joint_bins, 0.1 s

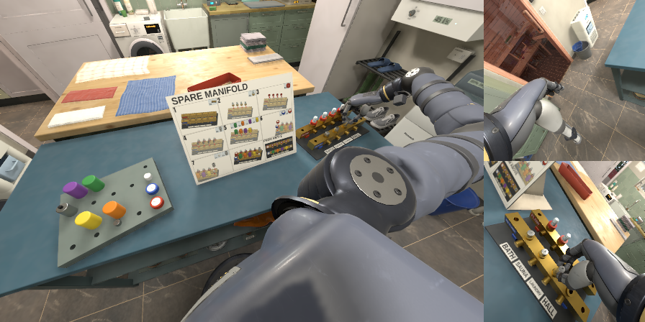R joints 99 120 -98 61 122 -74 -73, 172 -766 88, 1 0 -100, 99 14 1, 8, tips 15 33 124, 25 56 126, 6 56 125, -10 43 56, -22 42 51. L joints 58 134 -56 123 96 -53 30, 297 559 238, 0 0 -100, -88 -48 0, 96, tips 15 12 123, 21 -106 124, 4 -106 125, -12 -107 122, -28 -104 102. Torso joints 682. Base. Head -45 52. Camera 102 -52 526, 43 -43 -79, -71 -70 0

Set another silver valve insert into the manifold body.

130 127 125 126 129 129 127 0 129 134 125 127 125 126 128 126 126 128 128 128 128 128 128 128 128 128 128 128 128 128 255 128 128 128 128 128 128 128 128 128 128 128 128 128 128 128 128 128 128 128 128 128
